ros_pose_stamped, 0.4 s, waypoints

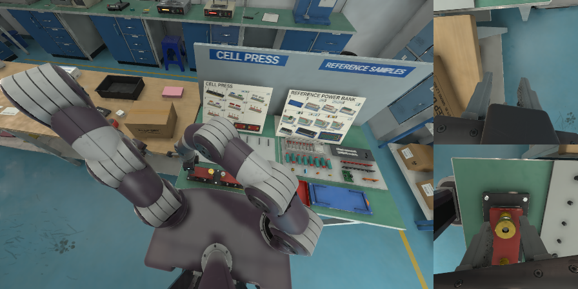R 285 193 914, 0 0 -100, 98 20 0, 39. L 269 411 990, 15 -10 -98, -96 23 -17, 39. Base. Camera 9 15 1639, 52 9 -85, 16 -99 0
right_pose: {position: {x: 0.2852, y: 0.1933, z: 0.9135}, orientation: {x: -0.631, y: -0.776, z: 0.001, w: 0.000}}
right_gripper: {position: 0.0393}
left_pose: {position: {x: 0.2691, y: 0.4106, z: 0.9895}, orientation: {x: -0.613, y: 0.785, z: -0.086, w: 0.029}}
left_gripper: {position: 0.0391}
base: {forward: 0.0000, left: 0.0000, turn_left: 0.000}

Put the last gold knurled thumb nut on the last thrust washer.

right_pose: {position: {x: 0.2867, y: 0.1907, z: 0.9287}, orientation: {x: -0.628, y: -0.779, z: 0.001, w: 0.000}}
left_pose: {position: {x: 0.2691, y: 0.4107, z: 0.9895}, orientation: {x: -0.613, y: 0.785, z: -0.086, w: 0.029}}
base: {forward: 0.0000, left: 0.0001, turn_left: 0.000}
